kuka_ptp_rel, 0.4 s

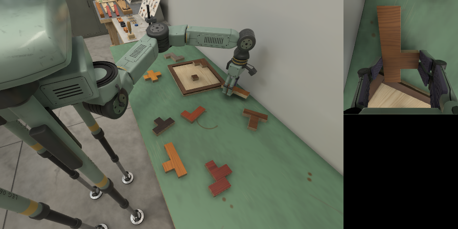R joints -45 101 92 82 79 89 27, 812 36 54, 1 0 -100, -90 -44 -1, 71. Torso joints 560. Base. Camera 279 -453 598, 25 61 -75, 92 -39 -2

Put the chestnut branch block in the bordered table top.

PTP_REL {A1 -12.32, A2 2.69, A3 -3.49, A4 13.21, A5 8.09, A6 -8.92, A7 6.67}
GRIP(61.2)
